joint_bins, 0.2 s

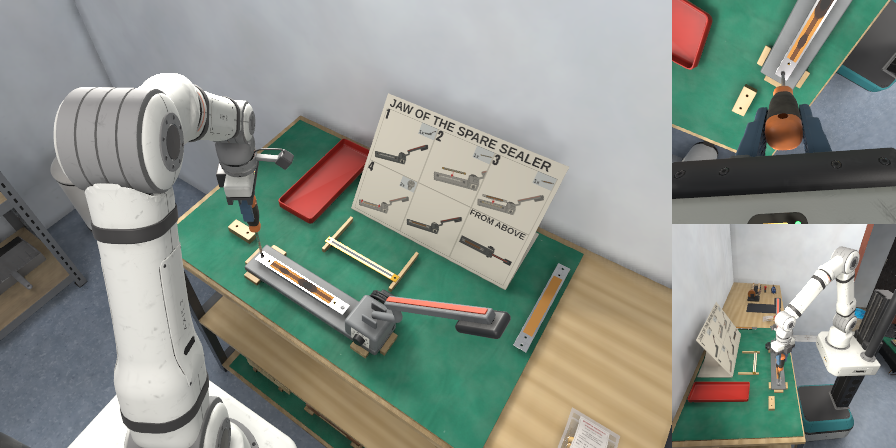R joints -30 21 112 2 48 -94, 468 237 216, -2 1 -100, -84 -54 1, 31. Torso joints 532. Base. Camera 31 -288 978, 51 36 -78, 55 -84 -3

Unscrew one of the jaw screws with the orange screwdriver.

128 129 126 126 131 38 51 128 128 128 128
